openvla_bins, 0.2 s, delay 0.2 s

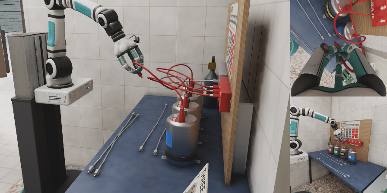R -35 -118 1230, 49 86 12, -9 18 -98, 12, tips 0 -12 145, 11 -4 146, 9 11 146, -9 13 146, -12 -4 146. Base. Camera 635, 0 -96 -29

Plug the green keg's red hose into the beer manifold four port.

153 132 116 157 165 122 0 128 128 128 128 128 128 128 128 128 128 128 128 128 128 128 128 128 128
